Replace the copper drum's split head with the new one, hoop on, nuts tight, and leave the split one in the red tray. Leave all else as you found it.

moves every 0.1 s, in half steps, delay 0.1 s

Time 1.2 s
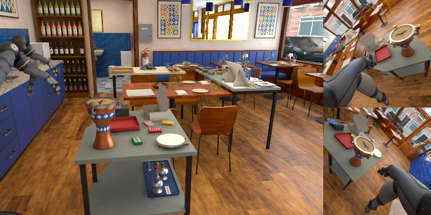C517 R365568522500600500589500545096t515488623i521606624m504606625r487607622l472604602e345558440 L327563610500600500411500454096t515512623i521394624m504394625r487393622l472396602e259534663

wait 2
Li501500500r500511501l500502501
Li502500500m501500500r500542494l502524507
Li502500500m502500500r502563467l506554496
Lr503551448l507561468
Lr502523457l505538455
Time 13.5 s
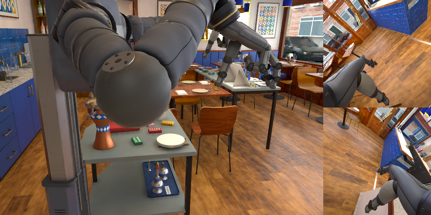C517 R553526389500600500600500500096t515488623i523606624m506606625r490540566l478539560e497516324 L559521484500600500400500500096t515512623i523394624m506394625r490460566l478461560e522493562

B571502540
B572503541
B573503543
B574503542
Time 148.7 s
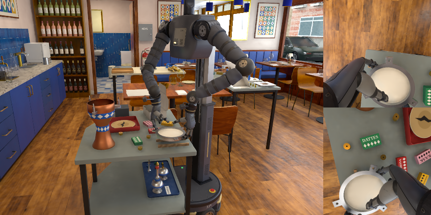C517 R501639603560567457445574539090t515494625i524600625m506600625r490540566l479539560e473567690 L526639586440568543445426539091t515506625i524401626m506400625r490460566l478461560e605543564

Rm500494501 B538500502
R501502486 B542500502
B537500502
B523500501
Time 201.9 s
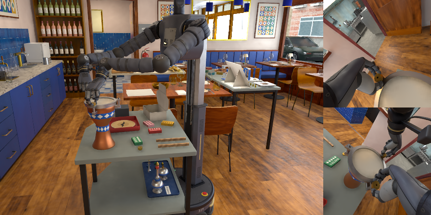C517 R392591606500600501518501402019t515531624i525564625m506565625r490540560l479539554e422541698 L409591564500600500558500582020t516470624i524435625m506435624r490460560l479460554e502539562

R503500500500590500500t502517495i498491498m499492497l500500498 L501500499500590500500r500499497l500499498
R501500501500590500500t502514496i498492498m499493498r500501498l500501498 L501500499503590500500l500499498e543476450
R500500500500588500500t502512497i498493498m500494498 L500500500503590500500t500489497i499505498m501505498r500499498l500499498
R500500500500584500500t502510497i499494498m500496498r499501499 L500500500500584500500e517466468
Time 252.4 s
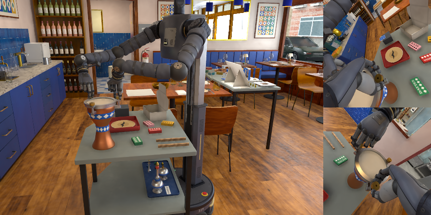C517 R393591605500600500549500413021t515528624i523564625m506564625r490543557l478542552e422537689 L437591597500600500544500410027t519474624i525431625m505433625r490460563l479461556e520547555

Rt501513497 Li500501500
Rt501512497i499494498m500495498
Rt500510498i499495499 Lt499501500i500500501m501499500r500500501l500500501
Rt500509498m500496499 Lt498502500i499499500r500500502l500500502
Ri499496499 Lt497502500i499498500m501499500
Rt500507498i499497499m500498499 L500500500500498500500m500499500r500500502l500500502
Rt500506499r500500501l501500501 L500500500500482500500
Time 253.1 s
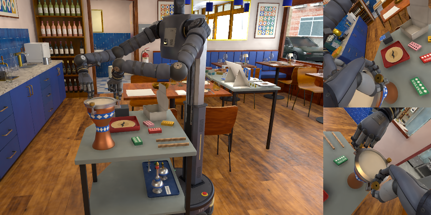C517 R393591605500600500549500413021t515528624i523564625m506564625r490543556l478542551e422537689 L437591597500600500544500410030t517476624i524431625m506431625r491460564l479461558e520547555

Rt500505499i500498499m500498499 L500500500500460500500
Rt500506499i500497499m500497499r500499502l501499502 L503502500500430500500e548528502
Rt500508498i499496499m500496499 L503500500500408500500t499498500i500501500m500501500e555552525
Rt500509498i499495499r500500499l500500499 L501498501501416501500t499496500i500503500m500504500
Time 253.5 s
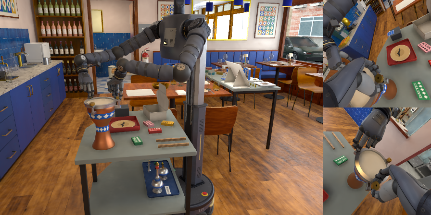C517 R393591605500600500549500413021t515528624i524564625m506564625r490542558l478541553e422537689 L437591597501600500574499433031t516476624i524430625m506430625r491460566l479461559e529554557

L500498500500436503500
Rr500501498 L497500500499462501500t500496500i500503500m500504500
Rt501507498i499496499m500497499 Lt500497500i500503500m500504500
Ri499497499 L500500500500514500500t500501500i500503500
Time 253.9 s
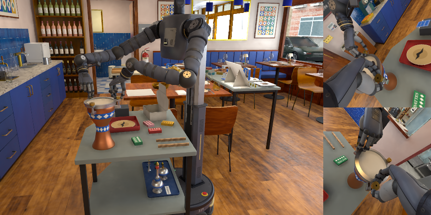C517 R393591605500600500549500413021t515528624i523564625m506564625r490543556l478541551e422537689 L437591597500600500595500468025t515473624i524433625m506434625r491460566l479461559e532558560

Rt500506498r500500501l501500501 L500500500500538500500i500503500
Rt500507499 L500502500499568499500t501485496i499505499m500506498
Rt500509498i500496499m500496498 L500502500499592499500t503466488i498513496m500514494r500500498l500500498e457466482
Rt501512497i500494499m500495498r500500499 L499500499501586499500t505456478i497520492m499519490r500500497l501500497
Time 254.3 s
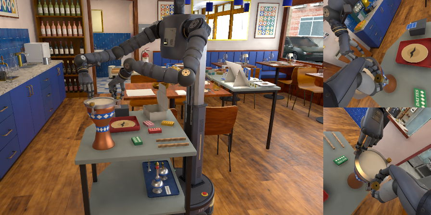C517 R393591605500600500549500413021t515528624i523564625m506564625r490543557l479541552e422537689 L437591597500600499577499436020t516472624i524435625m506437625r491460566l479461559e527552556

Rt501511497i499495499l500500499 L499498501503566500500t503464483i497518493m499516492l501500498
Rt500510498m500496499 L500498503501540501500t498484494i499508497m500506497r500500501l500500501
Rt500509498i499496499m500497499 L501496504500518500500t496503500i501500500m502498501
Rt500507498i500497499 Lt494504500i501499500m501496501r500500502
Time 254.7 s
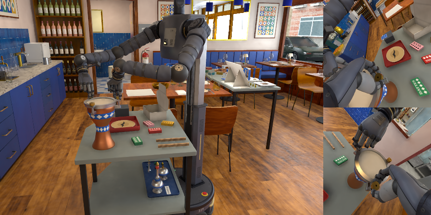C517 R393591605500600500549500413021t515528624i523564625m507564625r490543556l478541551e422537689 L437591597500600500545500411017t522469623i523434625m504439624r491460564l479461558e521550557

Rt500506498m500498499 L501498501500500500500t495505500i500498500m501495500l500500501
Rt500505499i499497499r500500501l500500501 Lt497503500i499497500m501496500
Rt500506499m500497499 L500500500
Rt501510498i499495499m500495499 Li500498500m501497500
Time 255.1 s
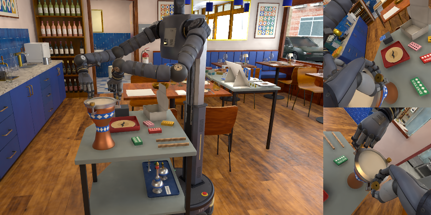C517 R393591605500600500549500413021t515528624i524564625m507564625r490542557l478541552e422537689 L437591597500600500544500410027t517474624i524432625m506433625r491460565l479461559e521550557

Rt501511497r499500500 Lt499501500m500497500r500500501
Rr499500499l500500499
Rt500508498i499496499m500497499r500501499 Lt499502501m500499501l500500501
Rt500506499i499497499
